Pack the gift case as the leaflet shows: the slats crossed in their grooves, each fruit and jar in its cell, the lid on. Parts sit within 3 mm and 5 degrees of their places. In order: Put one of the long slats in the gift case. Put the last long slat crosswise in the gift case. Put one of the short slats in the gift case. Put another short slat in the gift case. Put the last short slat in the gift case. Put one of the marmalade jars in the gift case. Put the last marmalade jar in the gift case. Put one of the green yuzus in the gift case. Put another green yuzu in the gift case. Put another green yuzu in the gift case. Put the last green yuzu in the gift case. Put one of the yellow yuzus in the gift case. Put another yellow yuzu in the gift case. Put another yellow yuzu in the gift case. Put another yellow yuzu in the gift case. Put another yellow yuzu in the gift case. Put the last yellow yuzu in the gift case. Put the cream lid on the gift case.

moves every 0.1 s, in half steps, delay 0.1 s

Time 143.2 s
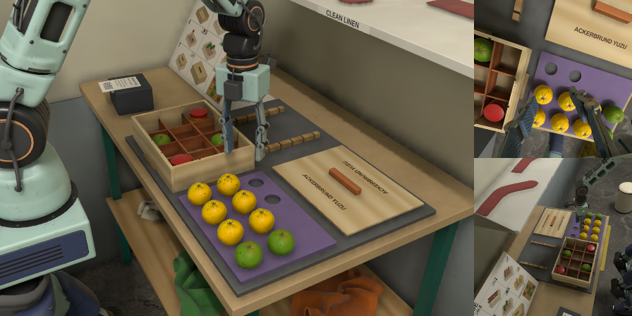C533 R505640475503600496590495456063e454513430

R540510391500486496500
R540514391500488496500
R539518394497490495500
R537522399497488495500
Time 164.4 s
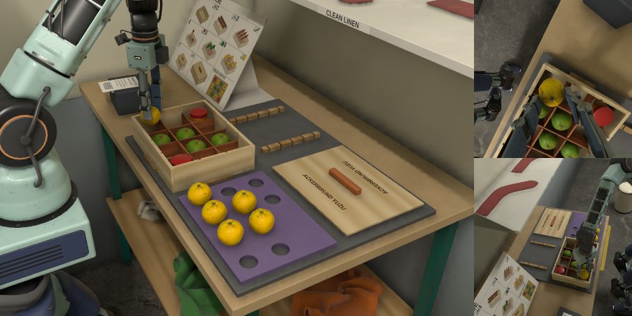C533 R445646538500600500529500596047e460530464

hold
hold
hold
R500512500
R500524500500498500500
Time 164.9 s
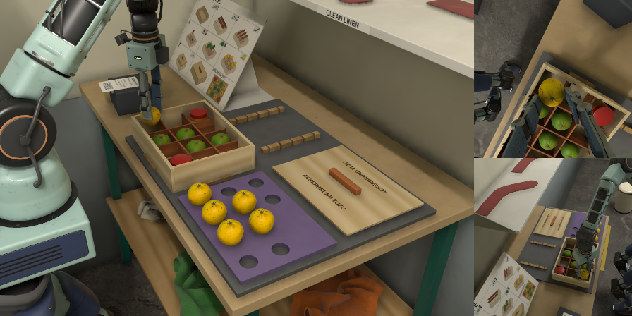C533 R445647538500600500529500596047e460531465

R500532500
R500532500
R500528500
R500520500500500500510
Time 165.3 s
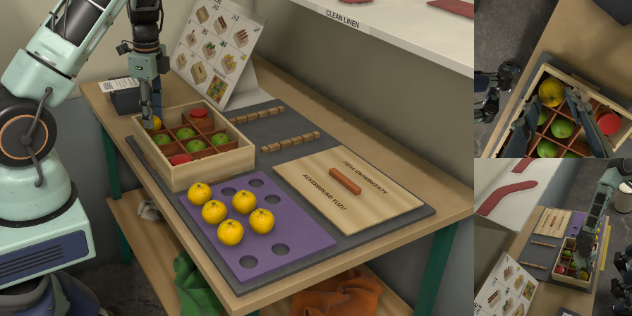C533 R445654538500600500528500596047e461534467

R498508501500500500507
R500502500
hold
R500500500500500500480
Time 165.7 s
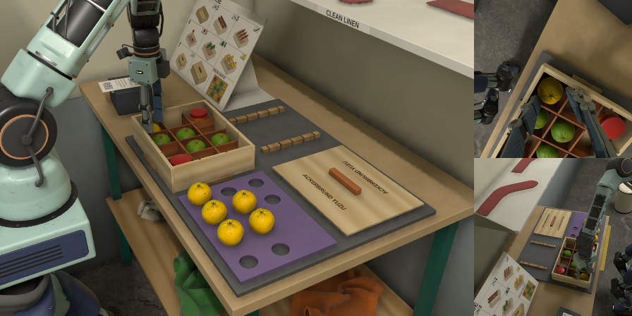C533 R445655538500600500528500596054e461534468

hold
R500500500
hold
hold
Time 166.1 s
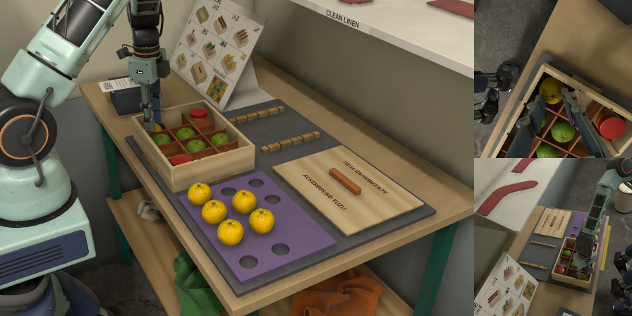C533 R445655538500600500528500596034e461534468

hold
hold
R502484499499500498504
R506468493500502496506
R519460474501502493500
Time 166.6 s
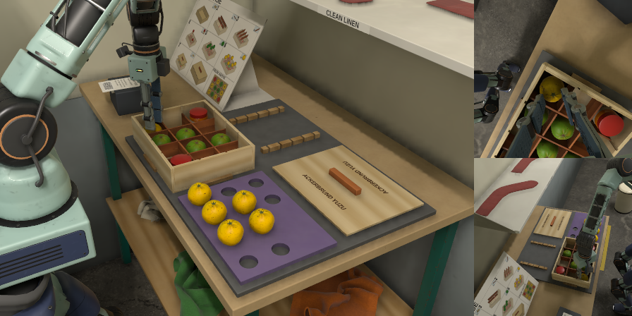C533 R445651537502600500528500596040e460532466

R536462450502504490508
R552464427501506488500
R559468409500506491513
R555476401499506494500
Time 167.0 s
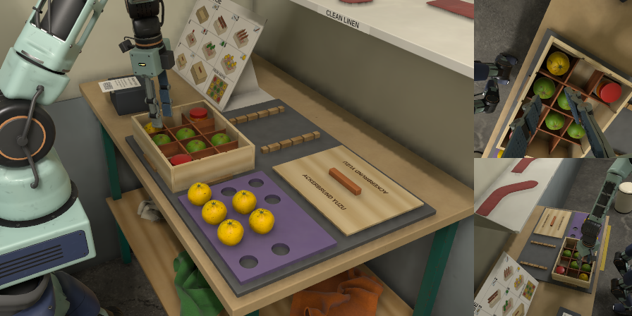C533 R454644525508600501531496595050e457523456

R551482397496508495510
R541490395494508496500
R541498390494508496500
R540506391495508498500
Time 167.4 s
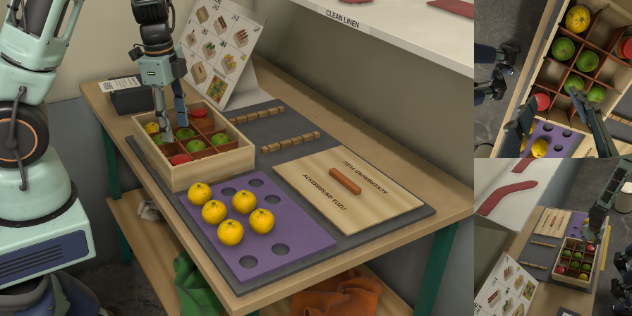C533 R464641502512599499537497593064e450513440

R541514393496508497500
R540522397500506496500
R538528407503506496500
R529530434503504496500e503500479
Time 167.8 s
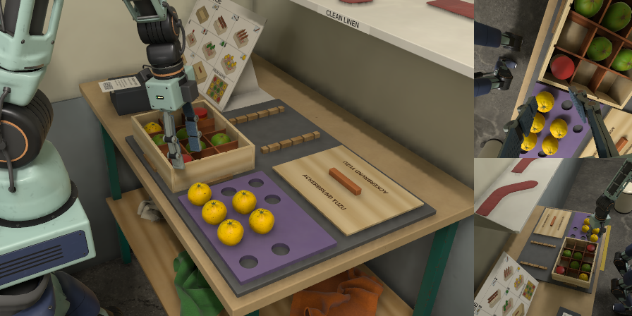C533 R474646476514599499542495591064e442508427

R517526461501502497500
R508516483499502498500
hold
hold
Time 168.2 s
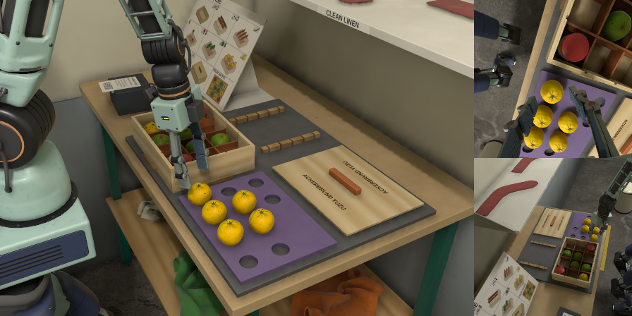C533 R476650471515599499543494590064e444509426

hold
R500512500
R502526499
R500532500
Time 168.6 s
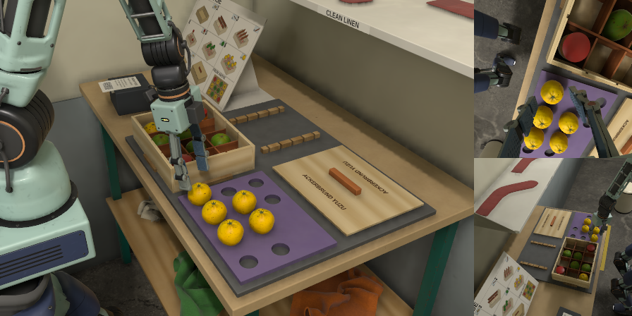C533 R476652471515599499543494590064e447510428

R500530500
R500526500
R500524500
R500514500
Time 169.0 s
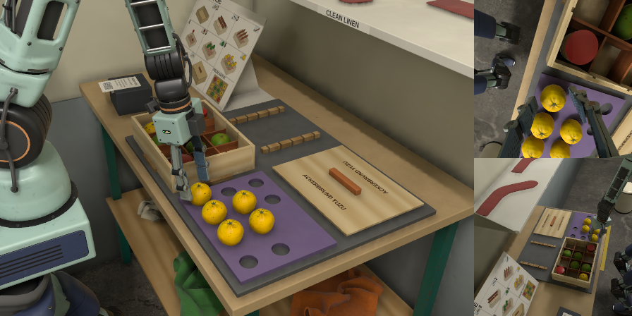C533 R477658471515599499543494590064e451512431

hold
hold
R500500500500500500480
hold
hold
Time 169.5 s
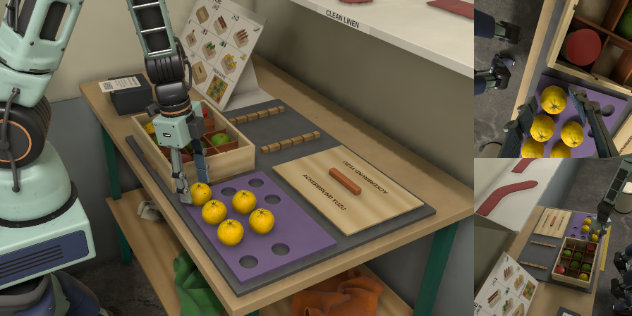C533 R477659471515599499543494590063e452513432

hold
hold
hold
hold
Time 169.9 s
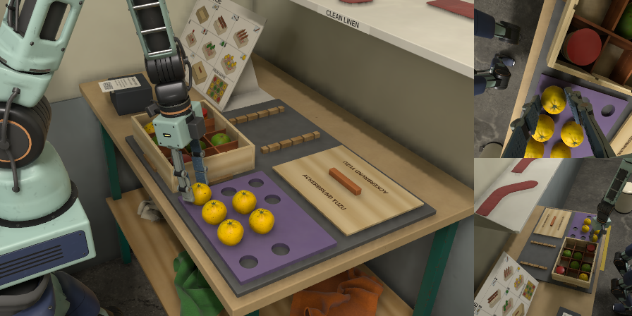C533 R477659471515599499543494590047e453513432

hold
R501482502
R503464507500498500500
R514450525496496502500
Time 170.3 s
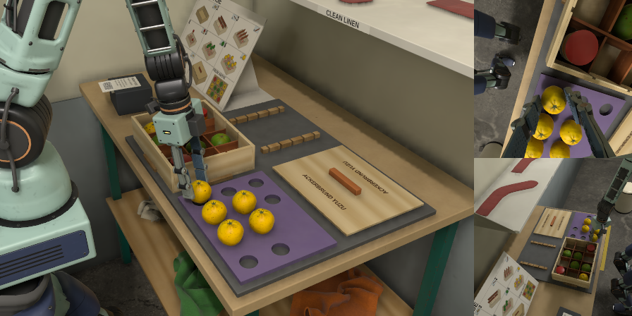C533 R477655472516599499543494590047e450511430

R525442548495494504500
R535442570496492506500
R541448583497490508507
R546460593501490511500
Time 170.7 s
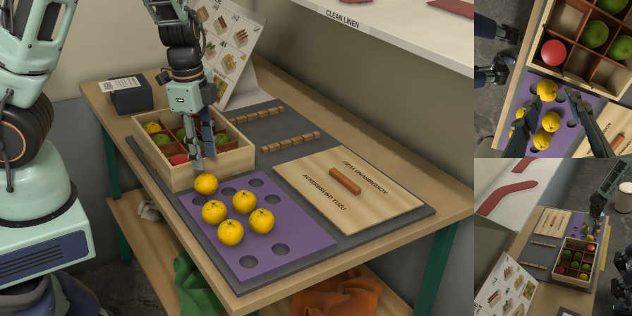C533 R482644483512599497538498592047e451511428

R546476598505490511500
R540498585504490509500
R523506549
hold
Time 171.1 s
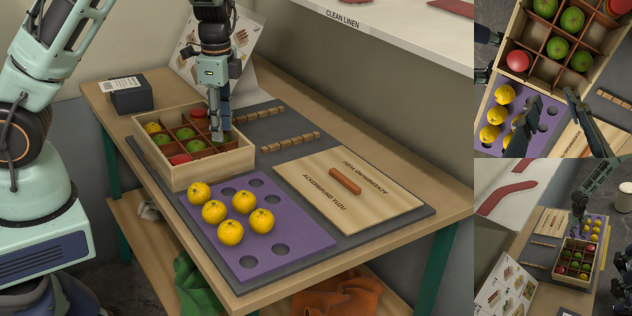C533 R492641503504600498531500595044e466522434

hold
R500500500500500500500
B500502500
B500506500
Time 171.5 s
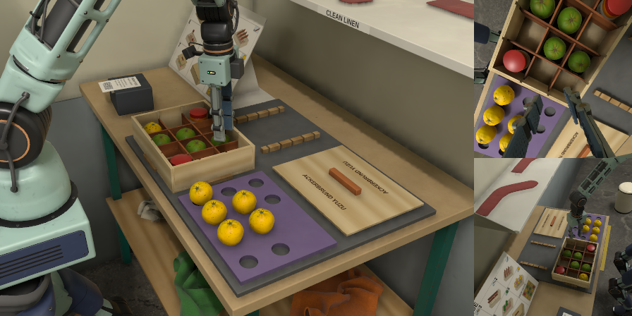C533 R492640503504600499531500595044e466521434

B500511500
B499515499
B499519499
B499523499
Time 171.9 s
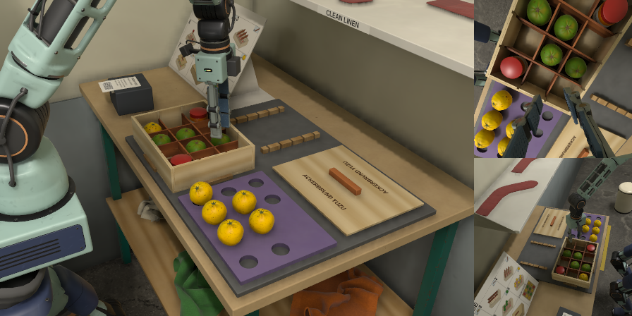C533 R488640508504600499531500595044e463522440

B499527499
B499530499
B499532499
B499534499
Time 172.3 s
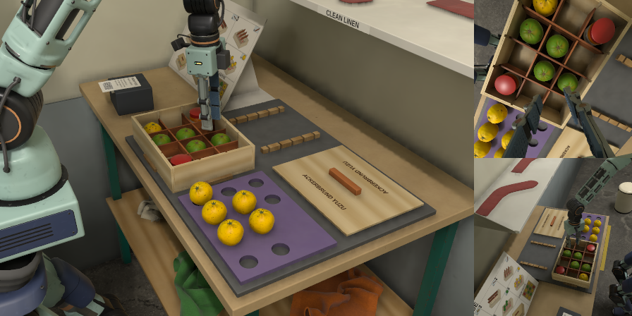C533 R482640519504600499532500595044e456522450

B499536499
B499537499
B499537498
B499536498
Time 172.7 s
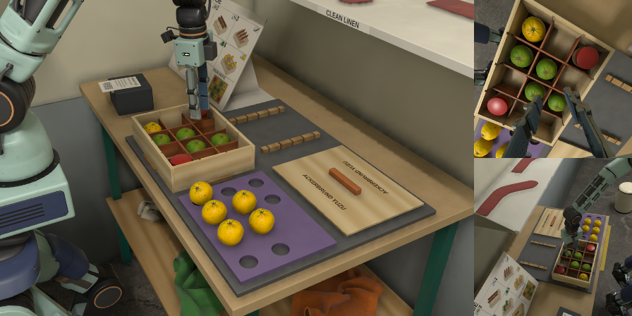C533 R474640532504600498532500595044e448522464

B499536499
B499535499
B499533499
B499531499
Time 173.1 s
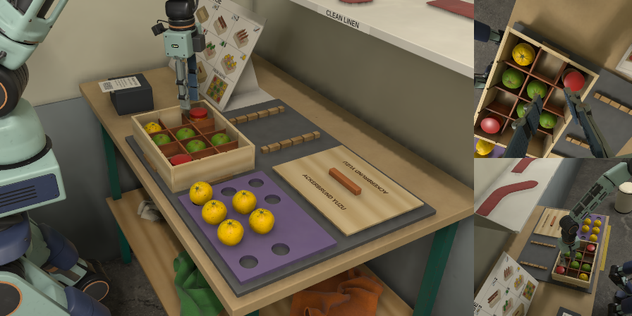C533 R466640545504600498532500595044e440522477

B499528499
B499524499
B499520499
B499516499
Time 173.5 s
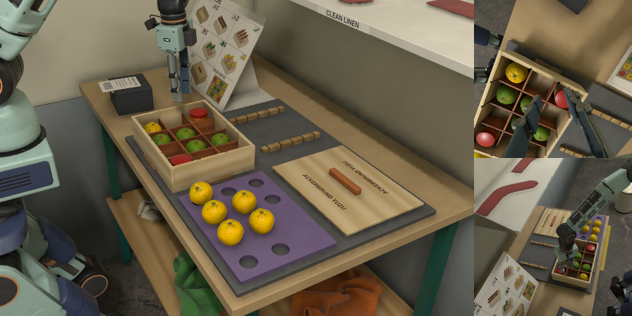C533 R462640554504600498533500594044e436522485

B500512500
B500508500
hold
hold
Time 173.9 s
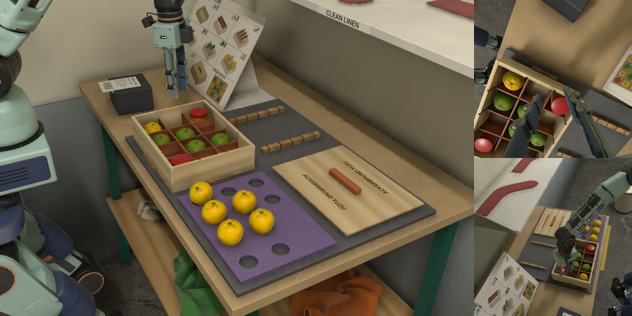C533 R459641558504600498533500594044e433522490

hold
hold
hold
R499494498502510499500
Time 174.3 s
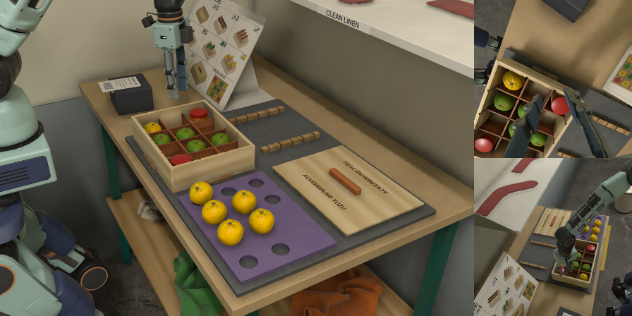C533 R459640557504600498533500594044e433522489

R502486495504524498500
R502478486506538499500
R504472476510548502500
R506468462511552504500
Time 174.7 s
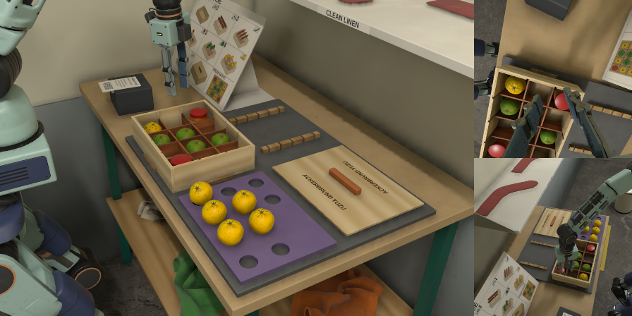C533 R460636554505600502557496582044e427517486

R507468453513552505503
R509470443514554507500
R509472439515554508505
R511474433516554510500
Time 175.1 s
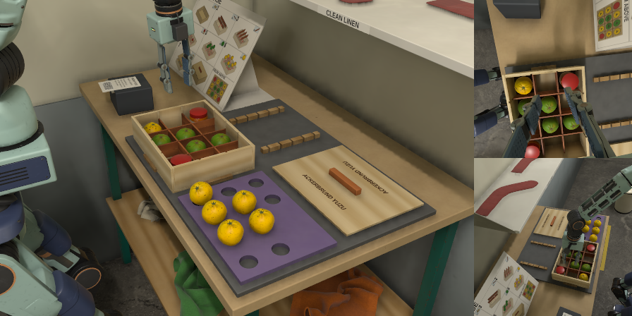C533 R461629543503599512585491552050e415510477

R510478431514552511503
R510482431514552511500
R512486431516552510503
R511492429516552510500
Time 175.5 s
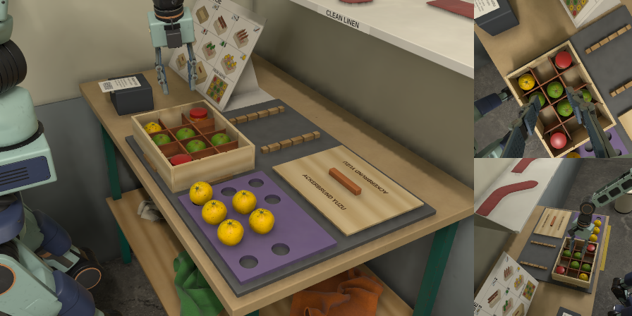C533 R464625528502597523599494513056e403506472

R509496430514554511500
R510500431513554509503
R511506433513554509504
R511510433513554509500
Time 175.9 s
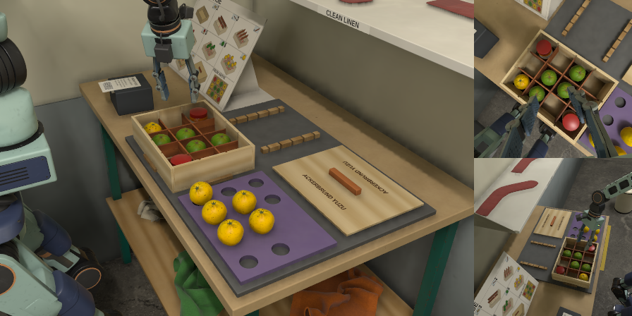C533 R466625514506595531597501477060e396505472

R510514431512552507500
R509518430512554507500
R510522431512554507500
R510528431513554509500
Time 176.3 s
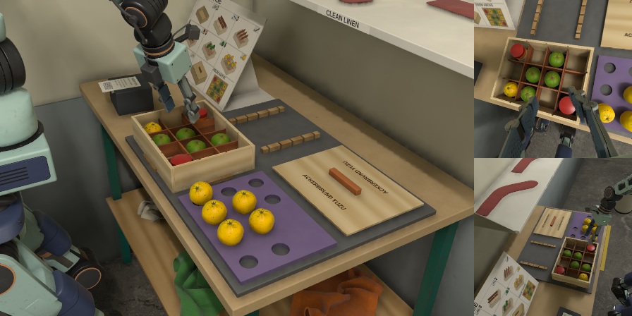C533 R468629497516591537576513436060e394504469

R510532431512554507500
R512534431512554507500
R510536431512552507500
R509540434512552507500
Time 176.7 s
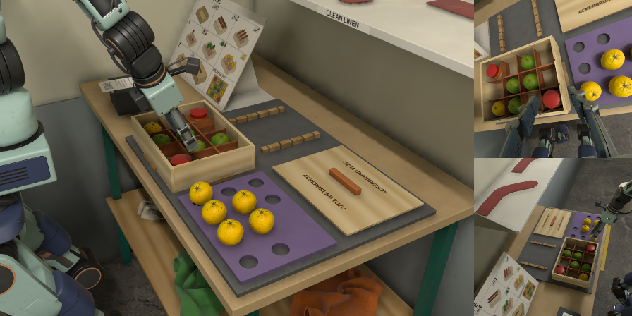C533 R471637482526589538543525413060e398506461

R509542439512554507500e520516444
R510542445514554507500
R508542450517552508500
R506540460518550509500
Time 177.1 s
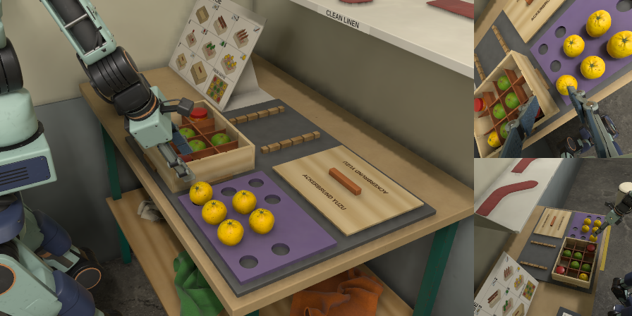C533 R473646470536586536504537407060e403510448

R505534473516546510500
R502524486513534509500
R501516493511524506500
R501508497505512502500
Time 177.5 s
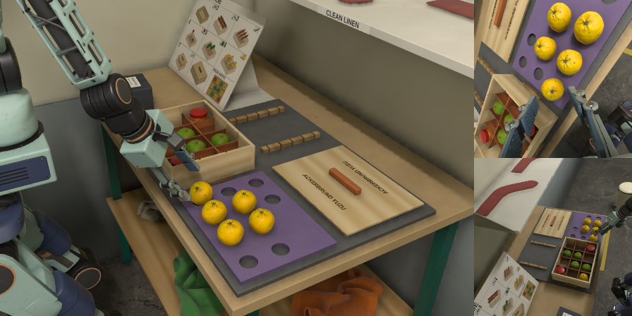C533 R473652466540585535478546414060e405514440

hold
hold
hold
R505508506
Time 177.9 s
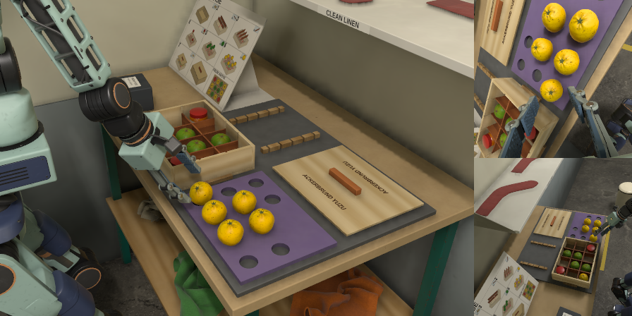C533 R473652465541584535475547415060e405515438

R513516514
R513520514
R512522512
R513520509e513530461
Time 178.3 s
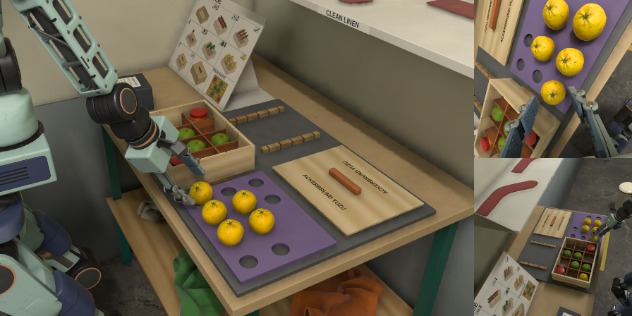C533 R476657468540585535475547415060e408520430

R510518507e512526470
R504512505e507516481
hold
hold
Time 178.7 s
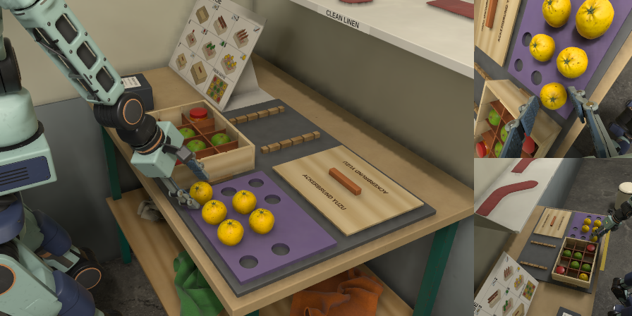C533 R477659469541585535475547415060e410524426

R500500500500500500484
R500500500
hold
hold
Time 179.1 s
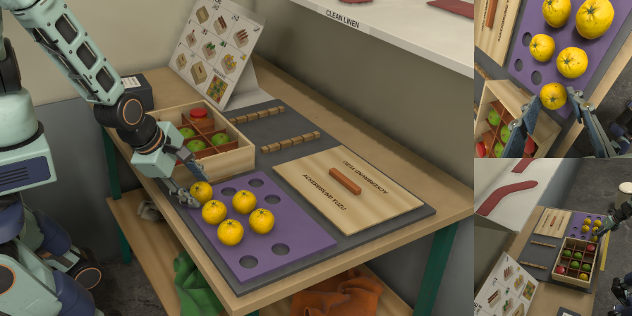C533 R477659469541585535475547415049e410524426

hold
hold
hold
hold
R500486500499500503500
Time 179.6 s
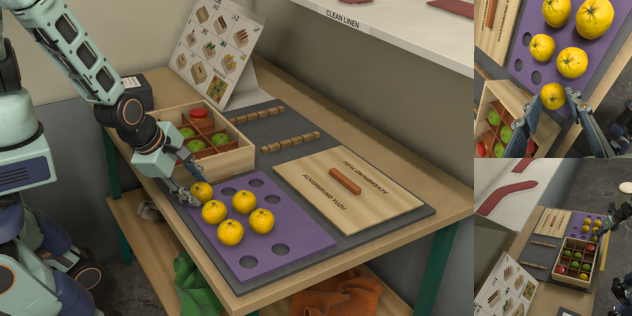C533 R477659469541585535475547415047e410524426

R498474501495500504500
R495466509489496510500
R493462512485494516500e504444637
R490454522482492517500e485454628
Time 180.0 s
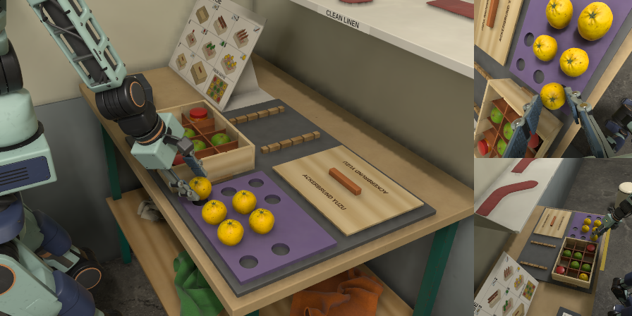C533 R477653470536588531475541412047e411513449

R480442542481486516500
R468436568483482515500
R461448587484482514500
R456470595487482515500
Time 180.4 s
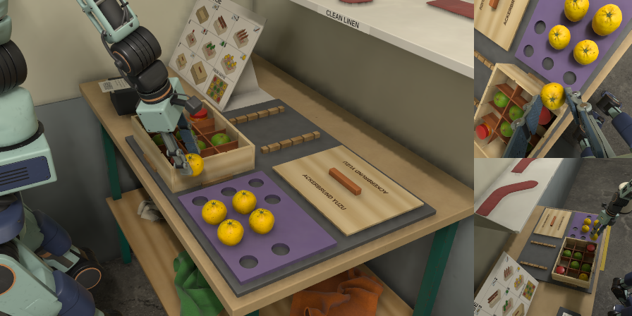C533 R472642479524594523480528406047e403506467

R454492601486482513500
R458508599484484512500
R462526584480486514500
R473536561481488516500
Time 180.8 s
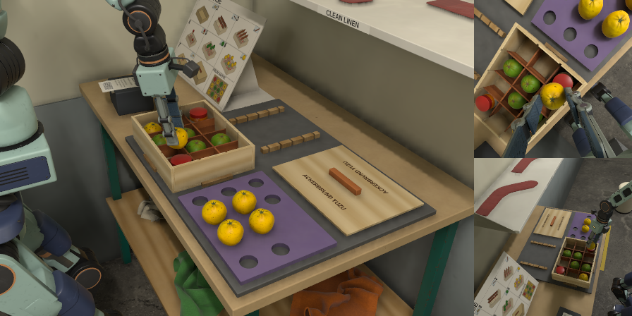C533 R463639500512598513490515402046e398505476

R483538534483490515500
R493530514488494512500
R499514503494498507500
R500504500
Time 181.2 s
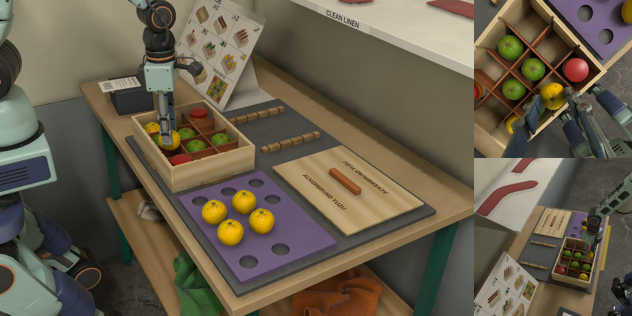C533 R459647509500600500497500400046e411509482

R500500500502500499500
hold
hold
R498516501
